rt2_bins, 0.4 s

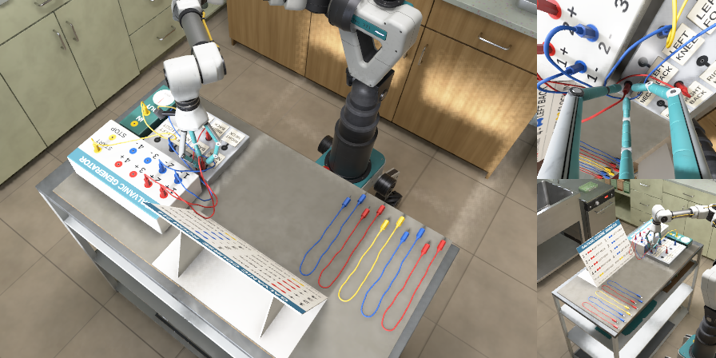R 633 -140 94, 5 13 -99, -99 -11 -6, 23, tips 0 -18 200, 16 9 199, -15 9 200. Base. Camera 1078 501 1157, -41 -36 -84, -67 74 1

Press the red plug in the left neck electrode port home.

0 127 129 128 128 128 128 240 128 135 128 123 125 128 133 125 128 128 128 128
